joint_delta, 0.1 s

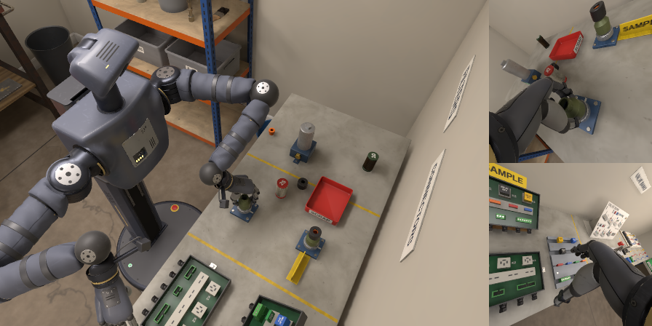R joints 67 89 -48 135 -114 99 -100, 402 -402 237, 0 0 -100, 77 -64 0, 96, tips 15 -12 123, 21 106 124, 4 106 125, -13 107 122, -28 104 102. L joints 96 20 -115 120 63 -99 148, 438 97 64, 0 0 -100, -71 -70 0, 38, tips 15 -20 124, 24 -73 125, 6 -73 125, -10 -40 63, -21 -39 56. Torso joints 732. Base. Camera 738 -434 1141, -29 51 -81, 87 50 0

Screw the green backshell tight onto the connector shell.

R500499500499499501499500 L549567432583352654292485t502479495i499511498m500510497r500500498l501499498 B500500500
